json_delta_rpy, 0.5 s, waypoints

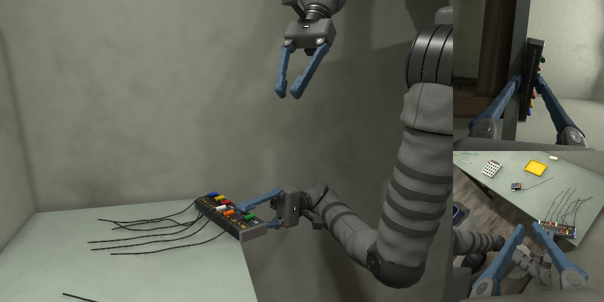R 327 271 313, -9 64 -77, 99 14 0, 18. L 430 314 12, 20 98 9, -2 -8 100, 24. Camera -161 899 417, 71 -65 -28, -69 -73 -5

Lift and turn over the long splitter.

{"right": {"position": {"x": 0.3, "y": 0.3, "z": -0.4}, "rotation": {"roll": -0.1, "pitch": -0.4, "yaw": 0.2}}, "left": {"position": {"x": 0.0, "y": 0.0, "z": 10.0}, "rotation": {"roll": -0.1, "pitch": 0.1, "yaw": -0.1}, "grip": 0.00}}
